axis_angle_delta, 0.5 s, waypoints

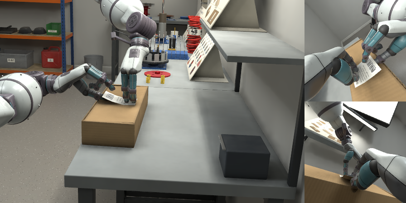R 648 -5 849, 87 0 -50, 49 -22 84, 11, tips 21 35 153, 24 77 155, 9 54 93. L 726 -4 835, 0 1 -100, 4 100 1, 7, tips 21 -44 153, 29 -71 154, 6 -72 154. Base. Camera 849 -1324 1221, -3 96 -29, 100 5 4

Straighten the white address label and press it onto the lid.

right position: -1.0 0.1 -0.2; rotation: -0.51 0.34 -0.79 0.5; gripper: 0.7; thumb: 0.2 0.4 0.0; index: 0.0 0.0 0.0; middle: 0.0 0.0 0.0
left position: 0.0 0.1 -1.1; rotation: -0.91 0.39 -0.11 0.2; gripper: 0.9; thumb: 0.0 0.1 0.1; index: 0.1 -0.2 0.1; middle: 0.0 0.0 0.0
base: 0.0 0.0 0.0
